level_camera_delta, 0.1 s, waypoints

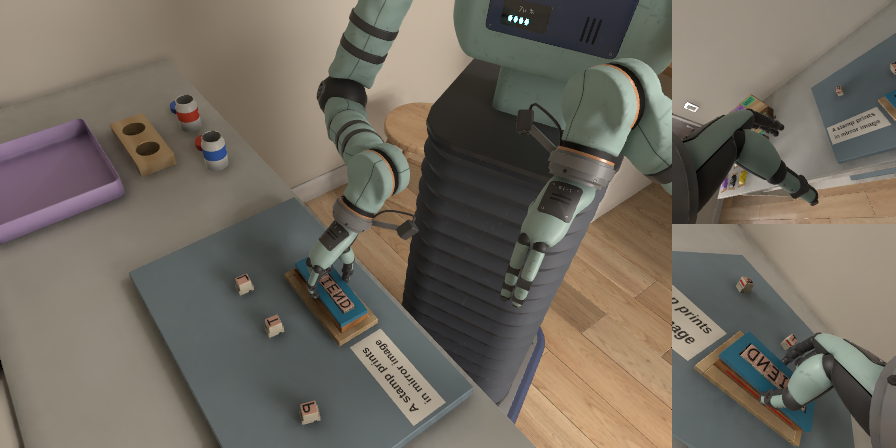R -13 667 516, 1 100 -1, -84 0 -55, 29, tips 14 11 105, 14 66 105, 6 38 52. L 220 474 394, 0 100 0, 53 0 85, 81, tips 13 10 103, 18 -89 104, 3 -90 105. Base. Camera 735, 0 71 70, 100 0 0

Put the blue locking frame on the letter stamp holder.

R500504500500500500484t502541486i504461484m500500500 L500500500500500500500 B500500500
